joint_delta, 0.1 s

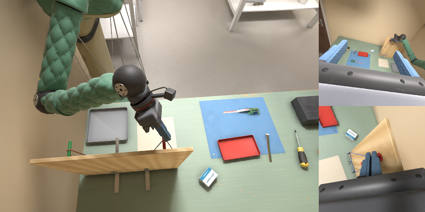R joints -24 46 57 124 -138 90 -25, 458 -817 437, 53 -42 -73, 4 -85 52, 2. L joints 68 28 -17 107 -78 78 -8, 723 108 875, 15 -97 -21, -99 -16 3, 110. Torso joints 879. Camera 452 -1020 996, -4 48 -88, 100 10 1

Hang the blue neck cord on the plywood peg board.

R501498489497492491503503
